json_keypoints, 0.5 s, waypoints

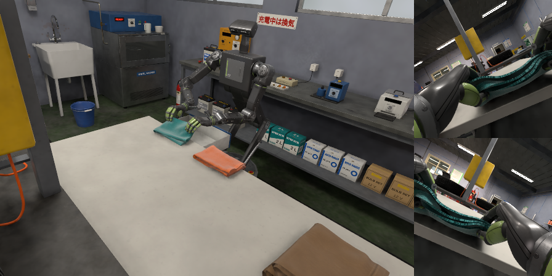R 634 -32 858, 73 26 -64, 66 1 75, 8, tips 15 35 124, 20 57 125, 4 58 125, -13 53 122, -28 54 109. L 634 129 856, 75 -22 -63, -65 -1 -76, 7, tips 16 -37 124, 21 -58 125, 3 -59 125, -13 -55 122, -28 -55 109. Base. Camera 1558 1140 1549, -65 -60 -47, -71 70 8
{"right": {"points": [546.7, -62.9, 934.2, 624.6, -32.1, 847.2, 642.9, -31.7, 868.1], "thumb": [15.1, 34.8, 124.0], "index": [20.5, 57.3, 125.4], "middle": [3.7, 58.0, 124.9], "ring": [-12.8, 53.0, 122.0], "little": [-27.5, 53.6, 109.4]}, "left": {"points": [544.6, 154.9, 931.9, 625.3, 128.4, 846.0, 642.9, 128.7, 866.7], "thumb": [16.0, -36.7, 123.5], "index": [21.0, -58.2, 125.1], "middle": [3.5, -59.3, 125.2], "ring": [-13.0, -54.7, 122.3], "little": [-27.8, -55.4, 109.3]}, "base": [0.0, 0.0, 0.000]}

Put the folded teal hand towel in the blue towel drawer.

{"right": {"points": [553.5, -67.8, 988.4, 621.7, -37.2, 893.9, 637.0, -36.9, 907.2], "thumb": [17.1, 55.8, 116.0], "index": [20.4, 44.4, 120.4], "middle": [3.9, 52.2, 122.8], "ring": [-12.6, 51.6, 121.3], "little": [-27.4, 54.0, 109.4]}, "left": {"points": [550.5, 149.8, 979.1, 621.2, 123.3, 885.3, 636.1, 123.6, 898.6], "thumb": [16.9, -54.8, 116.5], "index": [20.3, -46.8, 121.0], "middle": [4.4, -53.3, 123.2], "ring": [-12.8, -53.7, 121.8], "little": [-27.8, -54.8, 109.3]}, "base": [0.3, 0.0, 0.000]}
